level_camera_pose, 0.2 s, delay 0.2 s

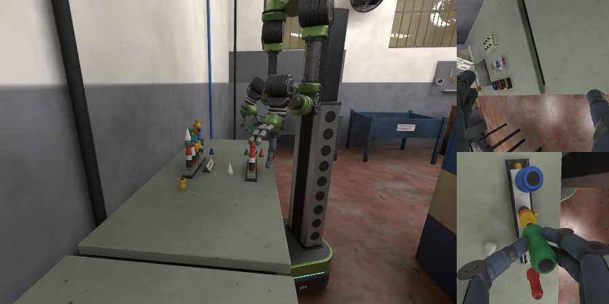R 126 253 1207, 17 98 -3, 98 -17 -10, 12, tips 0 -13 144, 12 17 146, -12 17 146. L 108 220 703, -41 70 -59, 40 72 57, 126, tips 0 75 145, 12 -74 147, -12 -74 147. Base. Camera 462, 0 29 96, 100 0 0
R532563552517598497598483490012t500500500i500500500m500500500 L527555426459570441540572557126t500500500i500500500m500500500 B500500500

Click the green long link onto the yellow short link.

R532565552517598497598483490000t500521489i500481492m500481492
